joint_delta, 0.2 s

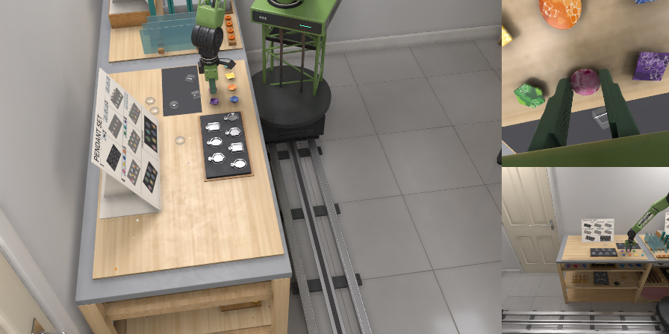R joints 4 37 116 0 28 58, 763 -50 19, 0 0 -100, 88 47 0, 33. Torso joints 603. Base. Camera 2161 704 1359, -61 -26 -75, -37 93 -3

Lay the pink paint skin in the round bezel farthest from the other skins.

R499491495500514500499
